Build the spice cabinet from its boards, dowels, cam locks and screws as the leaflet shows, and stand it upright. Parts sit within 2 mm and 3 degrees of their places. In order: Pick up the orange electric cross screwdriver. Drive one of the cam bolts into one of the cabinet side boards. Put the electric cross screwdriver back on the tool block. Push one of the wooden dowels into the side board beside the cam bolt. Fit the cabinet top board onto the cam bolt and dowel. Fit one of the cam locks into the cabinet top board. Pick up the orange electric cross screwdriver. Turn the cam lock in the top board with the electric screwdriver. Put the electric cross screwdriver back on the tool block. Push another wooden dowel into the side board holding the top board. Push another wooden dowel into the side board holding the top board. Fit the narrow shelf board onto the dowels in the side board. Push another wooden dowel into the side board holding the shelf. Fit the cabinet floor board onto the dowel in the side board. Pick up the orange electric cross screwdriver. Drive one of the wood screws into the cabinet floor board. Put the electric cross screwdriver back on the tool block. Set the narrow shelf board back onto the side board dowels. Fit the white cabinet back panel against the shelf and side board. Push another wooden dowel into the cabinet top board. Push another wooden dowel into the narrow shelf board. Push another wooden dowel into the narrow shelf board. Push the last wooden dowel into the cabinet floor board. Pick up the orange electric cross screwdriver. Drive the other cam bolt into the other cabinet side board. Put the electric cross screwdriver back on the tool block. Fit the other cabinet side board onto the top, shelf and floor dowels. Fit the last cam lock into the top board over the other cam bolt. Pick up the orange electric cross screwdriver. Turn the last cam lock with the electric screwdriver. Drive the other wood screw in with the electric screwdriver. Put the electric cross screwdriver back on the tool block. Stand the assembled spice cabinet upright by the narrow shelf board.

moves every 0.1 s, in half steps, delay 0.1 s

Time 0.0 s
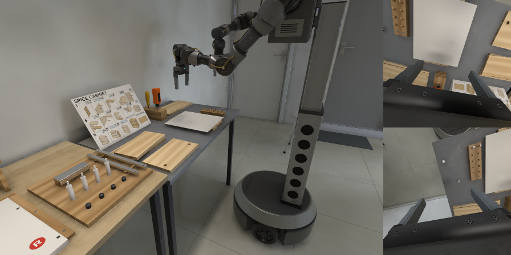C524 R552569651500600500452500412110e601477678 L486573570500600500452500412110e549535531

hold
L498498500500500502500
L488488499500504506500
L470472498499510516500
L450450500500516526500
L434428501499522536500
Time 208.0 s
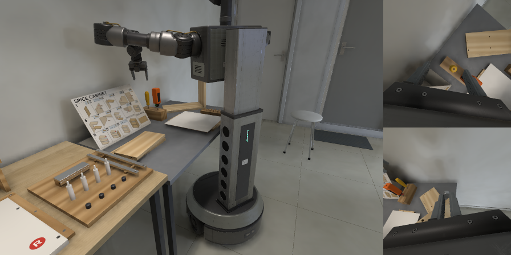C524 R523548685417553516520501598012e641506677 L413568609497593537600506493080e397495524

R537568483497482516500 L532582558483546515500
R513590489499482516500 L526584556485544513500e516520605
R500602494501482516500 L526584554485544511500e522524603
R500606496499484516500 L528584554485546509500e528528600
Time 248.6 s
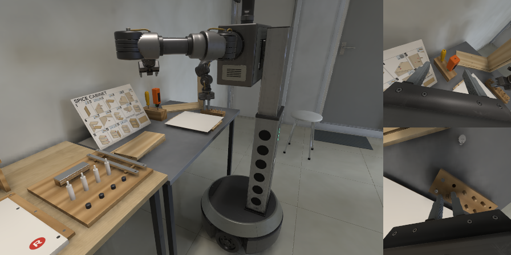C524 R528627613500600500596500529020e540527665 L436552564477558579596500528080e447506447

hold
R500500498502500500480
hold
hold
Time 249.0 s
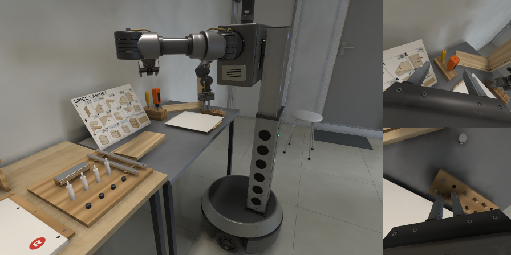C524 R527628613500600500596500529020e540528665 L436552564477557579596500528080e447506447

hold
hold
hold
R500494500
R500472500
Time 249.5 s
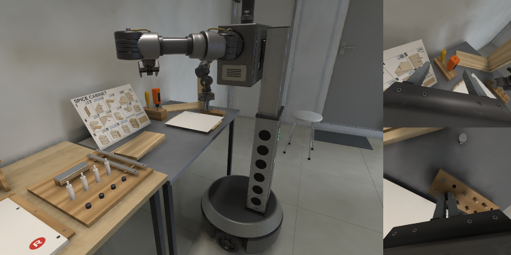C524 R527628613500600500596500529006e539528664 L436552564477557579596500528080e447506447

R494452496
R462458479
R429478457
R410490445e435486439
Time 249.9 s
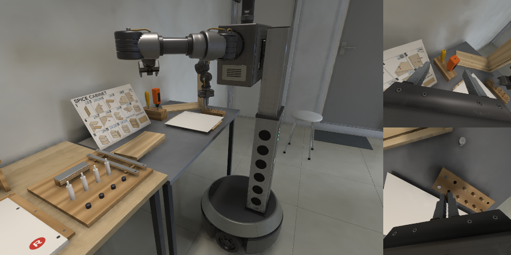C524 R525621611500600500596500529006e537522663 L436552564477557579596500528080e447506447

R405492443e439490434
R404492449e445490434
R403492461e456488443
R406494501
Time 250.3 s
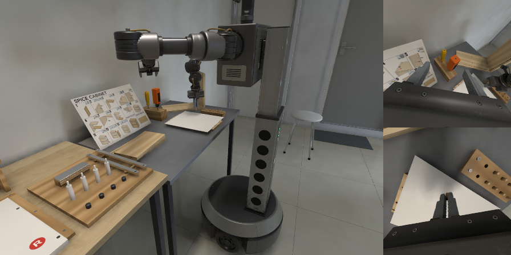C524 R505619600501600501596499529006e524520650 L436552564477558579596500528080e447507447

R413498543
R419500570
R424500578
R426500580
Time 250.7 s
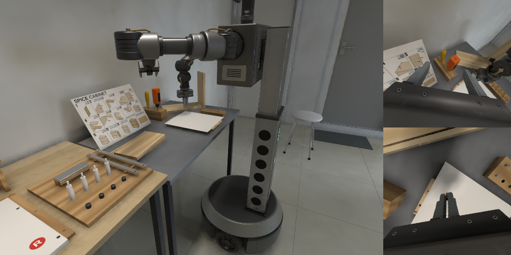C524 R487618606501600500596499529006e521518646 L436552564477557579596500528080e447506447

R430500582500500502500
R451500590e502492506
R476502600
R496504609
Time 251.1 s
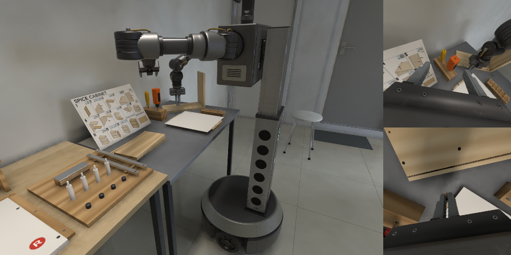C524 R473619623500600500596500529006e521518646 L436552564477557579596500528080e447506447

R507506612
R510506610
R508506608
R508504608
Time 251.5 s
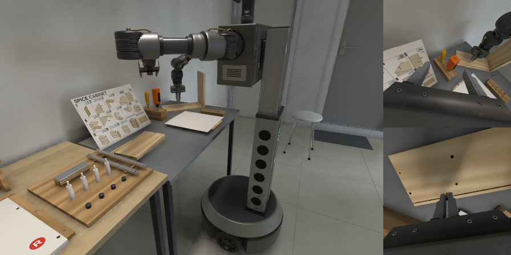C524 R473620643500600500596500529006e526518652 L436552564477558579596500528080e447506447

R508506602
R505516566
R502526524
R500520500
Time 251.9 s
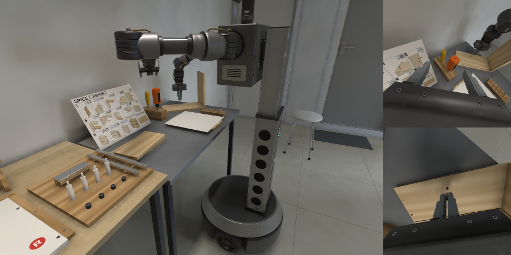C524 R475622665500600500596500529006e528521655 L436552564477558579596500528080e447506447

R500506498
hold
hold
hold
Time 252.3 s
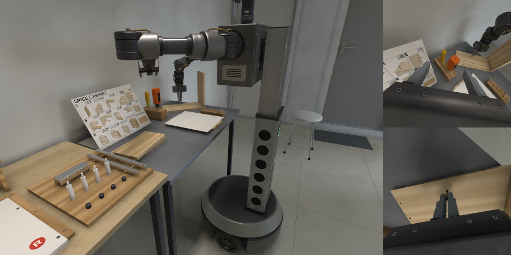C524 R475624665500600500596500529006e528523654 L436552564477557579596500528080e447506447

hold
R500506500
R500512498
R500516498
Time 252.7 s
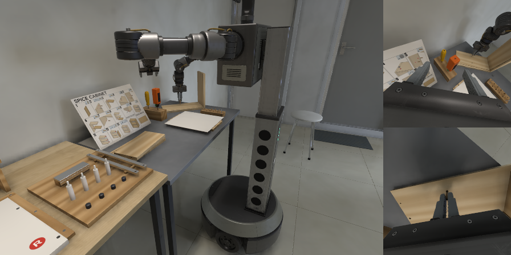C524 R475624665500600500596500529006e528523654 L436552564477558579596500528080e447506447

R500514500
R500510500
hold
hold
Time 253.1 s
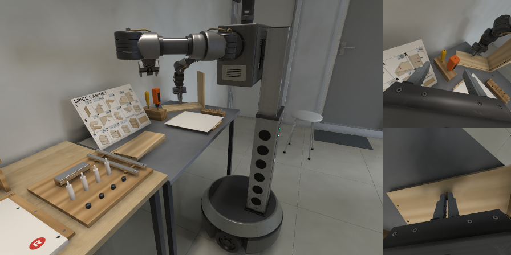C524 R475627665500600500596500529006e527525653 L436552564477558579596500528080e447507447

hold
R502498500
hold
R502498500498500500500
R500498500
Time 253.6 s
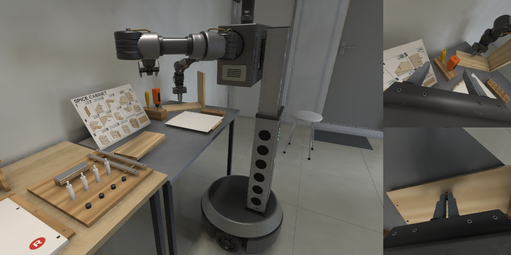C524 R475627665500600500596500529006e527525653 L436552564477557579596500528080e447506447

hold
hold
R500508500
R500514500
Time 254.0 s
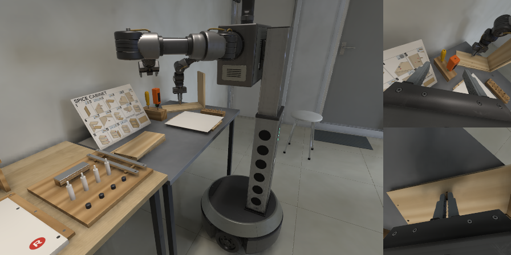C524 R475627665500600499596500529006e527525653 L436552564477557579596500528080e447507447

R502518498
R500518500
R502522500
R502526500
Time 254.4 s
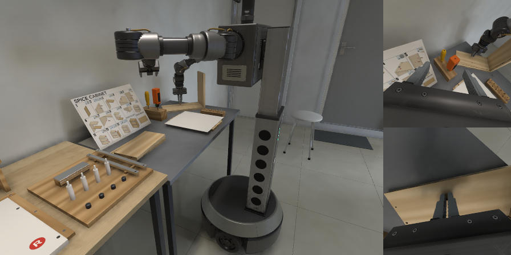C524 R475629665500600500596500529006e527527652 L436552564477557579596500528080e447506447

hold
hold
hold
R502508500500500498510
R502500500
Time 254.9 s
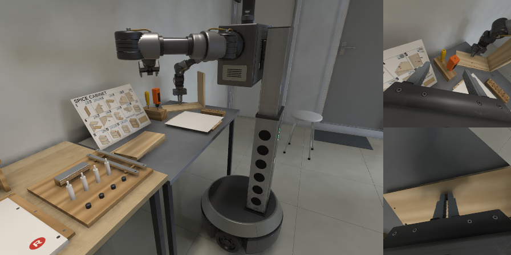C524 R475630665499600500596501529006e527528651 L437552564477557579596500528080e447507447

R502498500
R502494500
R500474498
R499456492500502500504
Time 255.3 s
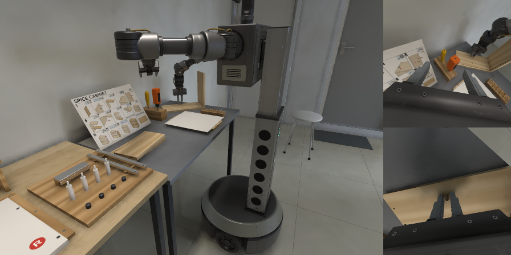C524 R475630665500600500596500529016e527528652 L436552564477558579596500528080e447507447

R499464454500508500500
R499484412500516500500
R499496388500520500500
R497496386500522500500
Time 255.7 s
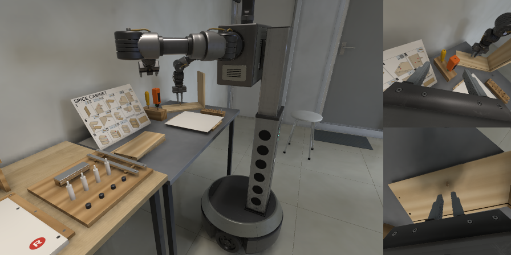C524 R475624656500600500597500523020e528522654 L436552564477558579596500528080e447507447

R497496386500522500500
R501496386498522500500
R516496388498522500500
R532494397500522500500
